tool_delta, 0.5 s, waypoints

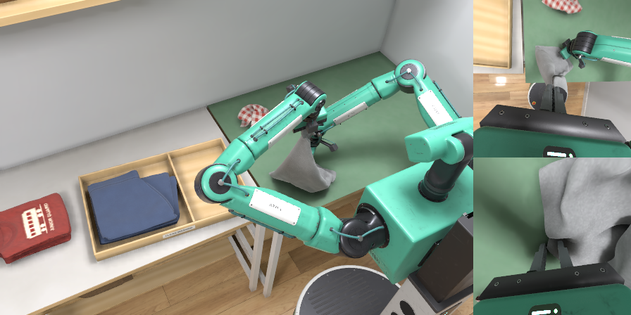R 326 1372 1142, -1 100 0, -38 0 -93, 24. L 252 1024 970, 11 97 23, 93 -18 31, 2. Base. Camera 2166, 2 76 64, 100 -3 0

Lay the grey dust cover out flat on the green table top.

R500506502500500500488 L501501500500500500501 B500499500
